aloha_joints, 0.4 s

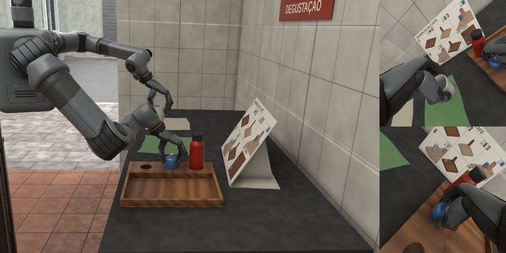R joints 34 33 -66 103 7 -80 84, 539 -46 64, -1 0 -100, 99 -16 -1, 43, tips 17 16 124, 26 74 125, 6 77 125, -15 69 121. L joints 64 75 -67 110 -115 52 -138, 549 149 221, 0 0 -100, -96 27 0, 40, tips 17 -18 123, 26 -72 125, 6 -75 125, -14 -67 121. Torso joints 729. Base. Camera 117 -1228 577, 37 88 -29, 93 -38 4
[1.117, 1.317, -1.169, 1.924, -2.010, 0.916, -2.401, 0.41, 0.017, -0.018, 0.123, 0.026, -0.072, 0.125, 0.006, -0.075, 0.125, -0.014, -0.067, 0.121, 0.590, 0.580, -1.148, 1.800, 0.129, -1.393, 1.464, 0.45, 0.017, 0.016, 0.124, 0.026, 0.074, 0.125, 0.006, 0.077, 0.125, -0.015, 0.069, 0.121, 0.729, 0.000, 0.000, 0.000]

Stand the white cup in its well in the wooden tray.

[1.117, 1.317, -1.168, 1.924, -2.010, 0.917, -2.400, 0.26, 0.018, -0.031, 0.121, 0.025, -0.065, 0.123, 0.006, -0.070, 0.123, -0.015, -0.067, 0.121, 0.589, 0.580, -1.149, 1.797, 0.130, -1.391, 1.465, 0.49, 0.017, 0.014, 0.124, 0.026, 0.076, 0.125, 0.006, 0.080, 0.125, -0.015, 0.072, 0.121, 0.729, 0.000, 0.000, 0.000]
